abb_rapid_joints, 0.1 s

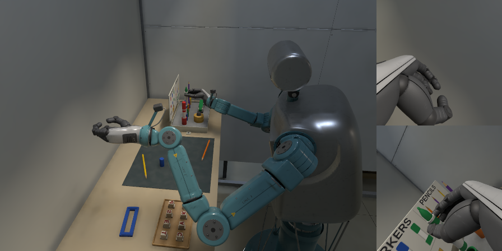R joints 26 34 -8 116 -31 -54 148, 646 -391 167, 98 18 0, 18 -98 2, 13, tips 15 33 124, 21 60 125, 4 61 125. L joints 60 34 -15 114 0 -65 128, 695 310 358, 90 -43 6, -43 -90 2, 7, tips 18 -31 106, 18 -63 108, 6 -44 74. Torso joints 158. Base. Camera 213 941 776, 27 -82 -50, -95 -30 -1
T_ROB_R: MoveAbsJ [25.6,34.5,-8.2,115.6,-31.1,-53.6,147.6], vmax, fine, tool0;
T_ROB_R: g_MoveTo 12.5;
T_ROB_R: Set_thumb [15.0,33.0,124.0];
T_ROB_R: Set_index [20.7,60.3,125.0];
T_ROB_R: Set_middle [4.3,60.7,125.0];
T_ROB_L: MoveAbsJ [60.2,34.1,-15.0,113.9,0.0,-64.8,127.6], vmax, fine, tool0;
T_ROB_L: g_MoveTo 6.9;
T_ROB_L: Set_thumb [17.7,-31.3,106.0];
T_ROB_L: Set_index [17.9,-62.8,108.0];
T_ROB_L: Set_middle [6.4,-43.7,74.3];
Set_torso [158.1];
Set_base [0.0,0.0,0.0];

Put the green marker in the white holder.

T_ROB_R: MoveAbsJ [25.0,34.1,-8.2,115.3,-32.1,-53.0,148.2], vmax, fine, tool0;
T_ROB_R: g_MoveTo 0.3;
T_ROB_R: Set_thumb [16.5,49.1,118.9];
T_ROB_R: Set_index [20.2,50.9,122.0];
T_ROB_R: Set_middle [3.9,55.1,123.2];
T_ROB_L: g_MoveTo 7.3;
T_ROB_L: Set_thumb [17.7,-31.1,106.6];
T_ROB_L: Set_index [17.9,-62.7,107.9];
T_ROB_L: Set_middle [6.4,-43.8,74.4];
Set_base [-0.1,0.1,0.0];
